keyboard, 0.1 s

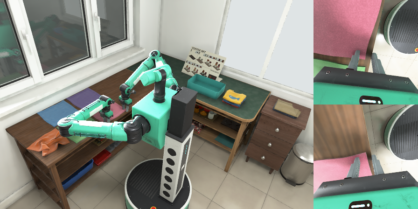R -207 1188 1516, -3 100 2, 78 4 -62, 32. L -336 1188 1345, -3 100 2, 79 4 -62, 32. Base. Camera 1963, 3 60 80, 100 -5 0

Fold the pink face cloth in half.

R> f1
